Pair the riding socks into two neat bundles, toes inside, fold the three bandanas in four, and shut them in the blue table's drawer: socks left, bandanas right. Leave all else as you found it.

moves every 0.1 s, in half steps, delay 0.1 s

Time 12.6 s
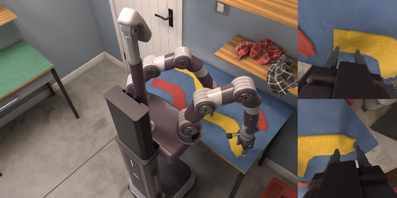C550 R598820416500600501517501402052e576696417 L562820481499600501584501445051e521706482

hold
L498498501499500498496
R497498499500500500496
hold
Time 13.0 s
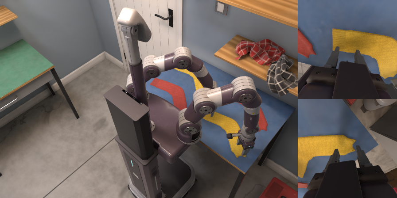C550 R598820416500600501518501402051e576696417 L562819482500600500583500445050e521706483

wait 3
R498496501 L496498500
R497496502 L494496501
hold
hold
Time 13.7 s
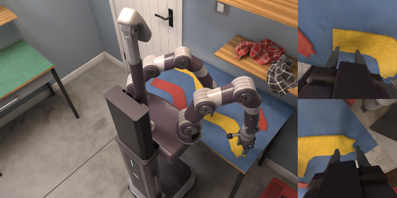C550 R598820416500600501518501402051e576696417 L562819482500600500583500445050e521705483

hold
R498500501500502500500 L498502501
R496512509500504500500 L497514506
R497526518499506498500 L496528514
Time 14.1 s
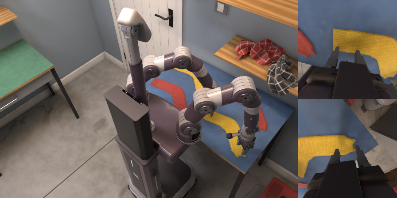C550 R598821417500600501516501401051e577697417 L561821482500600500583500445050e521706483

R495532524497506499500 L498536517
R495532524498506501500 L497534515500498500500
R496520514500504500500 L496514509
R498508504 L497496502
